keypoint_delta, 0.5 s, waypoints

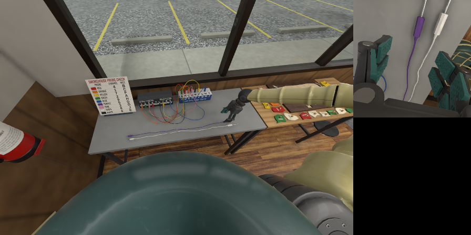R 380 738 523, -17 98 4, 10 6 -99, 72. Base. Head -6 55. Camera 830, 0 82 57, 100 0 0

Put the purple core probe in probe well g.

R482528505544509492539499491 B500500499 E499500
